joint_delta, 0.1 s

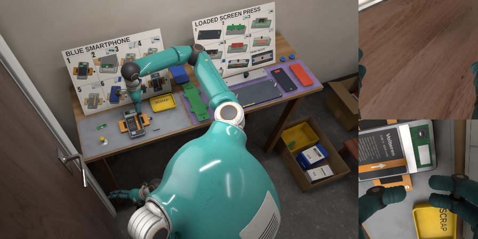R joints 115 60 -61 109 -82 102 -67, 484 -118 858, -1 -1 -100, 79 -61 0, 24, tips 0 -22 129, 12 19 130, -12 19 130. L joints 7 2 -35 132 -59 -96 35, 314 204 593, 47 53 -71, -80 -8 -59, 126, tips 0 75 145, 12 -74 147, -12 -74 147. Torso joints 303. Base. Camera -115 340 1903, 34 -42 -84, -77 -63 1

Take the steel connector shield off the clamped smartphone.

R529471466469496481456491t500507497i500494498m500494498 L502499499505498497495500 T497 B500500500
